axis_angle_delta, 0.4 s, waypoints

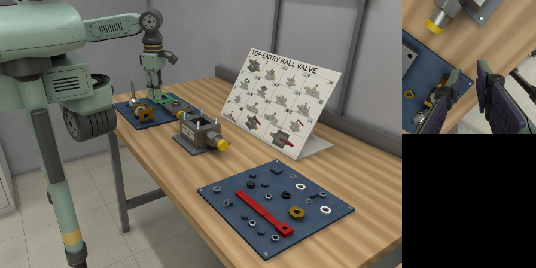R 494 160 148, 0 -1 -100, -77 -63 0, 21. Base. Camera 73 -834 534, 46 76 -46, 85 -52 0

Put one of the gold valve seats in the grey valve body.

position: -1.0 7.9 -2.6; rotation: 0.01 0.00 1.00 41.7
base: 0.0 0.0 0.0
